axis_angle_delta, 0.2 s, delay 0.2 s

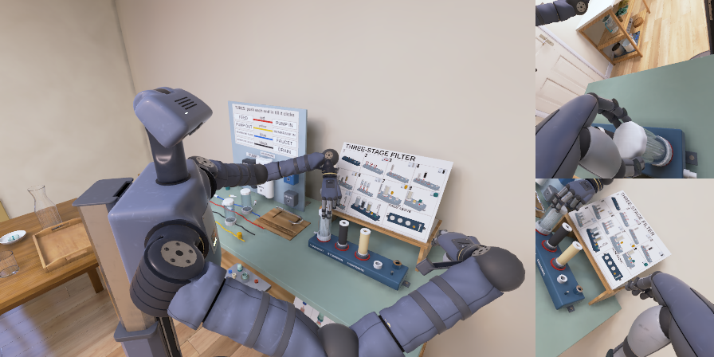R 697 -141 260, 29 31 -91, 22 90 38, 96, tips 15 -12 123, 21 106 124, 4 106 125, -13 107 122, -28 104 102. L 537 288 168, 1 1 -100, 25 97 1, 49, tips 18 -14 125, 24 -78 125, 6 -78 126, -9 -41 57, -22 -41 52. Base. Camera 213 -602 742, 9 91 -41, 99 -12 -3

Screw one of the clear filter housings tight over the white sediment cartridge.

right position: 0.0 0.0 0.0
left position: 0.1 0.0 0.0; rotation: 0.00 0.05 1.00 12.2; gripper: 6.0; thumb: -0.2 0.5 0.0; index: 0.0 -0.5 0.0; middle: 0.0 -0.5 0.0; ring: 0.0 0.0 0.4; little: 0.0 0.1 0.2
base: 0.0 0.0 0.0
